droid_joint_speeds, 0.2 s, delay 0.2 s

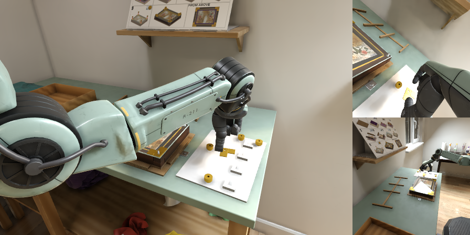R joints 2 16 81 22 -68 -38, 663 64 49, -1 1 -100, 84 54 0, 28, tips 22 24 129, 22 89 130, 8 52 89, -14 48 80. Torso joints 740. Base. Camera 242 -281 411, 53 71 -46, 79 -61 -3

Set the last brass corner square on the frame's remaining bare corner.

[0.02, 0.00, -0.04, 0.03, 0.06, -0.05, 0.76, 0.000, 0.000, 0.000, 0.000, 0.000, 0.000, 0.000, 0.000, 0.000, 0.000, 0.000, 0.000, 0.000, 0.000, 0.000, 0.00]
